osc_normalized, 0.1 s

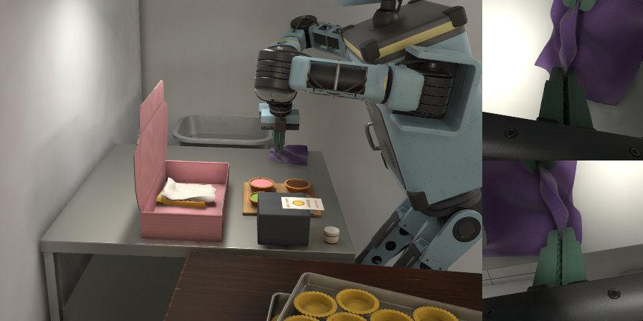R 351 -197 38, -6 26 -96, 100 -1 -6, 2. L 349 -119 42, -3 -17 -98, -100 2 3, 2. Base. Camera 458 1451 580, 0 -94 -35, -100 -1 3

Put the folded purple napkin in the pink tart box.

[0.000, -0.002, 0.005, 0.011, -0.004, 0.000, 0.91, 0.006, -0.001, 0.009, 0.017, 0.004, -0.001, 0.83, 0.000, 0.000, 0.000]
